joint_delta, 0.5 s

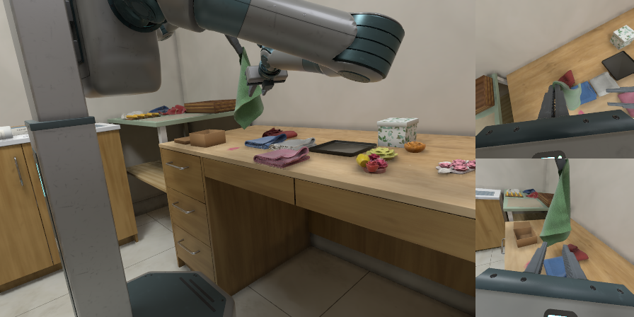R joints 52 53 -69 135 43 -34 26, 526 -33 952, 44 82 -38, 88 -47 0, 40. L joints 105 38 -80 126 74 -95 68, 598 135 1126, 59 -3 -80, -26 -95 -16, 3. Torso joints 667. Base. Camera -209 -832 962, 59 77 -23, 78 -62 -9

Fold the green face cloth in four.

L500500500500500500501501
